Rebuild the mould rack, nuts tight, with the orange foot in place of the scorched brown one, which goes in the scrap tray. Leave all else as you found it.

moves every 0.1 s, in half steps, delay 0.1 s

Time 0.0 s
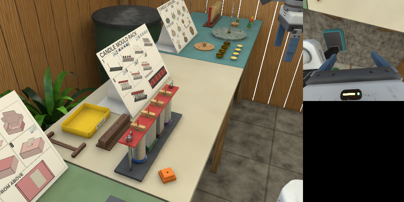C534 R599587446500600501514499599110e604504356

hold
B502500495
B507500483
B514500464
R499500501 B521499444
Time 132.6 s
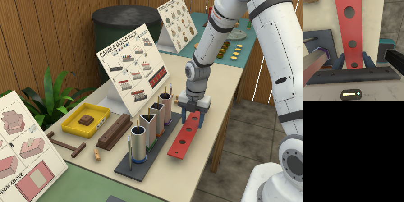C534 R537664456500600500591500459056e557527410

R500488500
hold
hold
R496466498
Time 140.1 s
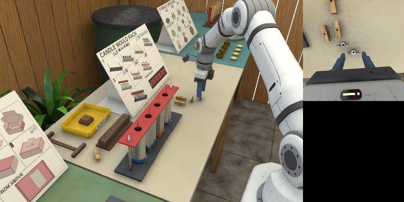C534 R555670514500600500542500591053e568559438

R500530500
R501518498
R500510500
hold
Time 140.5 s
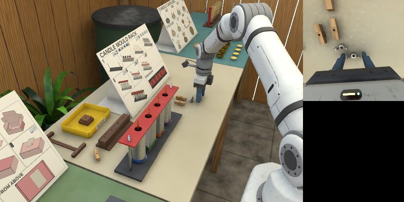C534 R555674514500600500542500591053e568562440

hold
R500498500500498500460
R500500500500498500460
R500500500500500500460
R500500500500500500460
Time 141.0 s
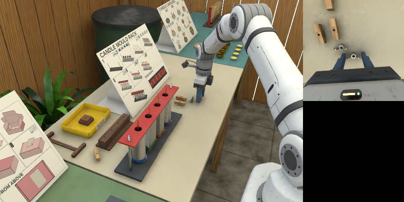C534 R555675514500600500541500591041e568562440

R500498500500500500490
R500498500500500500490
R500500500500500500490
hold
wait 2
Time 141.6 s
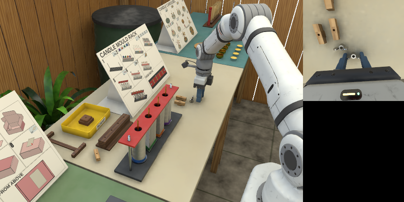C534 R555675514500600500541500591039e568562440

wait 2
R500472500
R500446500
R501438498
R501450498
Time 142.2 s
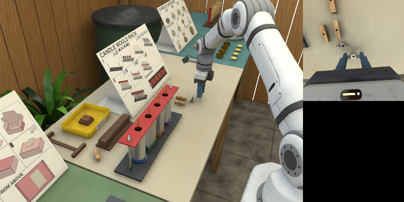C534 R555666514500600500541500591039e568557437

R500472500
hold
hold
R500500500
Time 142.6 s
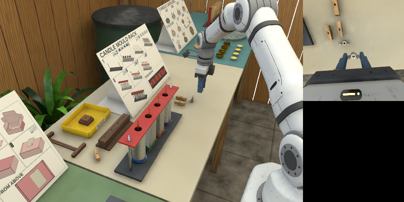C534 R555662514500600500541500591039e568555436

R498494499
R492474492
R483452484
R464440468
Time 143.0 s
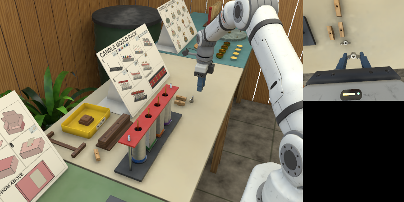C534 R553657513500600500541500591039e567551434

R448442452
R440444447
R438448446500500500500
R438450446
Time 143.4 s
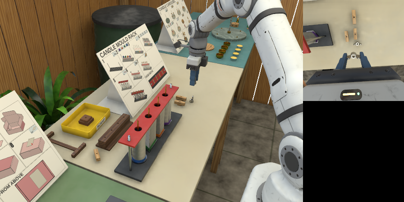C534 R540645502500600500541500591039e562539424

R437452443
R437452443
R438452446
R442454448
